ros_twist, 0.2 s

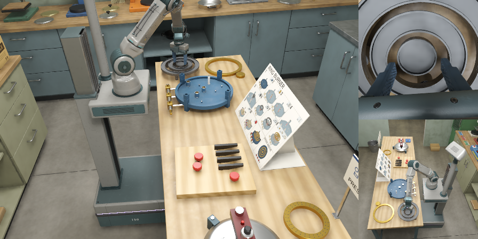R 360 352 65, 0 0 -100, 82 -58 0, 69. Base. Camera 313 -1391 922, 1 80 -60, 100 -5 -5

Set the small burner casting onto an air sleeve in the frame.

twist: {linear: {x: -0.003, y: -0.006, z: -0.061}, angular: {x: 0.00, y: 0.00, z: 0.00}}
gripper: {position: 0.069}
cmd_vel: {linear: {x: 0.000, y: 0.000}, angular: {z: 0.00}}
